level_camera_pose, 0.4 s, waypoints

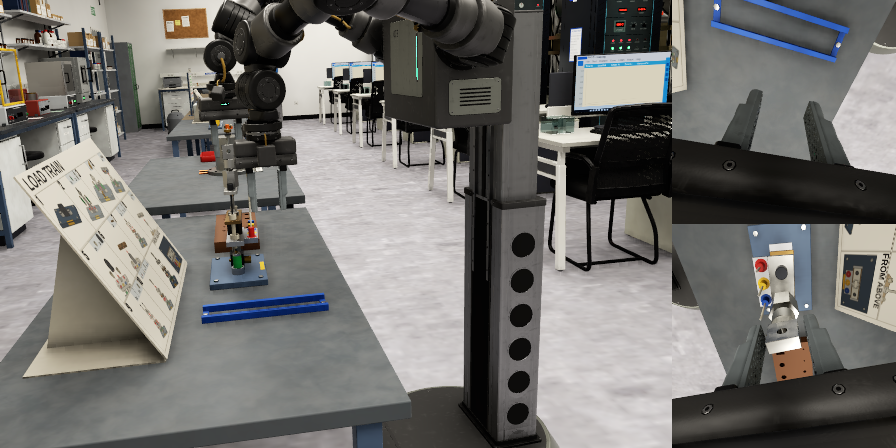R -254 187 1409, 0 100 0, -96 0 -28, 38. L -137 251 1129, 0 100 0, 98 0 20, 42. Base. Camera 1242, -1 25 97, 100 5 0
R436547602500600500404500472038 L466563532500600500598500520042 B500500500

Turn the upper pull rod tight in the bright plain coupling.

R436547602500600500404500471000
